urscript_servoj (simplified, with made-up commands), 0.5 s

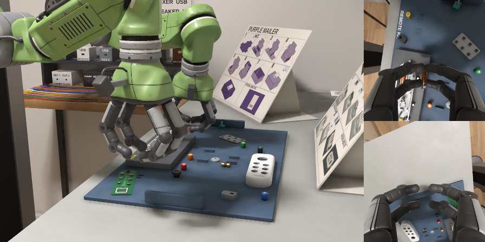R joints 16 -23 82 53 120 148 -59, 460 -307 109, 0 0 -100, -96 29 0, 16, tips 18 -16 131, 18 16 131, -18 16 131, -18 -16 130. L joints -28 -12 77 33 105 151 -30, 431 67 55, -16 29 -94, 98 16 -12, 0, tips 18 8 129, 18 -6 130, -18 -10 132, -18 10 131. Torso joints 702. Base. Camera 692 -898 331, -27 93 -25, 96 28 -1
right: servoj([0.2797, -0.3955, 1.4326, 0.9262, 2.0931, 2.5784, -1.0315])
right: rq_move(222)
right: set_thumb([0.018, -0.016, 0.131])
right: set_index([0.018, 0.016, 0.131])
right: set_middle([-0.018, 0.016, 0.131])
right: set_ring([-0.018, -0.016, 0.130])
left: servoj([-0.4813, -0.2064, 1.3485, 0.5678, 1.8386, 2.6418, -0.5309])
left: rq_move(255)
left: set_thumb([0.018, 0.008, 0.129])
left: set_index([0.018, -0.006, 0.130])
left: set_middle([-0.018, -0.010, 0.132])
left: set_ring([-0.018, 0.010, 0.131])
set_torso([0.702])
set_base([0.000, 0.000, 0.0000])

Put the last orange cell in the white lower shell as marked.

right: servoj([0.2780, -0.3925, 1.4299, 0.9257, 2.0934, 2.5772, -1.0291])
right: set_index([0.018, 0.016, 0.130])
right: set_middle([-0.018, 0.016, 0.130])
left: servoj([-0.6300, -0.4629, 1.4266, 0.8053, 1.8239, 2.5644, -0.4663])
left: set_thumb([0.018, 0.006, 0.129])
left: set_index([0.018, -0.005, 0.128])
left: set_middle([-0.018, -0.005, 0.128])
left: set_ring([-0.018, 0.005, 0.128])
set_base([0.000, 0.000, -0.0002])
